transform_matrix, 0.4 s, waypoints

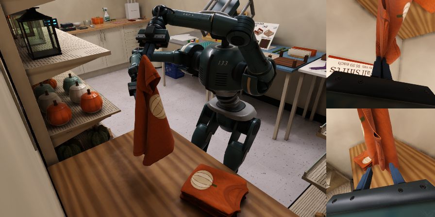R 502 -66 1081, 38 83 -42, 91 -41 0, 47. L 557 52 1319, 71 40 -58, -49 87 0, 2. Base. Camera 997 690 1551, -54 -69 -49, -76 64 -6
right matrix: 0.175 0.910 0.376 0.502 0.379 -0.415 0.827 -0.066 0.909 -0.003 -0.417 1.081; gripper: 0.047
left matrix: -0.502 -0.491 0.712 0.557 -0.284 0.871 0.401 0.052 -0.817 -0.001 -0.577 1.319; gripper: 0.002
base: 0.000 0.000 0.000

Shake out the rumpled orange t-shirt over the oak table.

right matrix: 0.172 0.911 0.374 0.504 0.382 -0.412 0.827 -0.063 0.908 0.001 -0.419 1.080
left matrix: -0.502 -0.491 0.712 0.556 -0.283 0.871 0.401 0.051 -0.817 0.000 -0.576 1.319; gripper: 0.000
